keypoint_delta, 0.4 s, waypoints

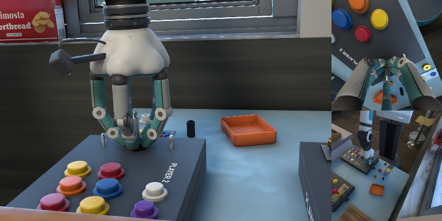R -51 184 506, 0 100 0, 23 0 97, 16, tips 0 -16 146, 15 -5 147, 9 13 147, -9 13 147, -14 -5 146. Base. Camera 1050, -1 28 96, 100 5 0

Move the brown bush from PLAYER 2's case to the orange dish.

R500500500504500515497500485t500507496i488504493m493490494r508490493l511504494 B500500500
